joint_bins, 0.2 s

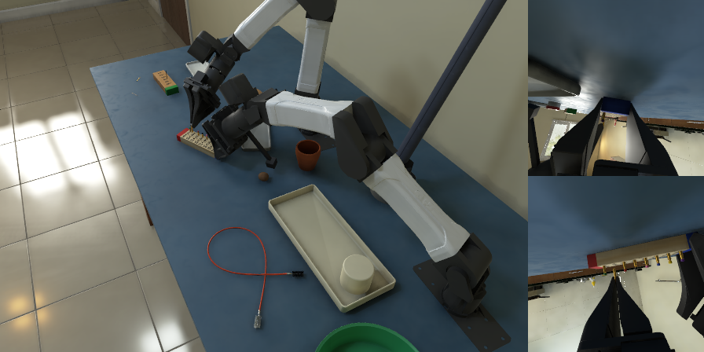R joints -37 -5 141 8 39 -47, 375 -394 849, 76 41 -51, -47 88 0, 3. L joints 67 62 44 29 97 7, 331 -287 814, 40 -59 -70, 84 55 1, 40. Camera 567 536 1530, -29 -67 -69, -92 40 0

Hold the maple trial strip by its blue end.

128 129 128 128 128 134 0 128 128 128 128 128 128 100
